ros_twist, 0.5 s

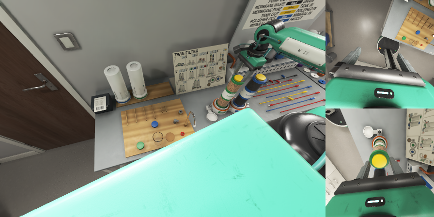R 392 -609 306, -1 0 -100, 98 -20 -1, 59. L 403 297 550, 0 0 -100, 0 -100 0, 110. Base. Head -25 57. Camera 116 -32 749, 49 -24 -84, -43 -90 0

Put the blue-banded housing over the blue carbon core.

right_twist: {linear: {x: 0.126, y: 0.192, z: 0.018}, angular: {x: 0.00, y: 0.00, z: 0.22}}
right_gripper: {position: 0.059}
left_twist: {linear: {x: 0.001, y: 0.000, z: 0.000}, angular: {x: 0.00, y: 0.00, z: 0.00}}
left_gripper: {position: 0.110}
cmd_vel: {linear: {x: 0.000, y: 0.000}, angular: {z: 0.000}}
head: {pan: 0.00, tilt: 0.00}
